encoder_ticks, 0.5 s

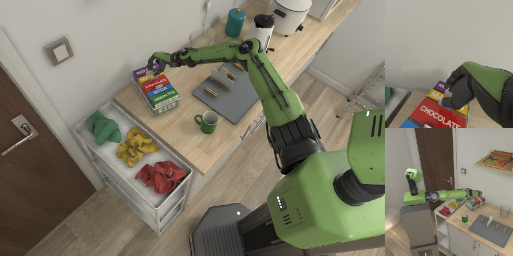R joints -40 87 60 1 140, 407 -745 171, 46 5 -88, 49 -85 21, 21, tips 15 28 125, 23 64 125, 6 64 125, -10 40 66. Torso joints 809. Base. Camera 444 92 1049, -17 -49 -85, -98 16 10
1598,3038,2736,2063,3637,21,15,28,125,23,64,125,6,64,125,-10,40,66,809,0,0,2048

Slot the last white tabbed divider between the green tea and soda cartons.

1600,3035,2738,2061,3635,21,15,29,124,23,64,125,6,64,125,-10,40,66,819,0,0,2048
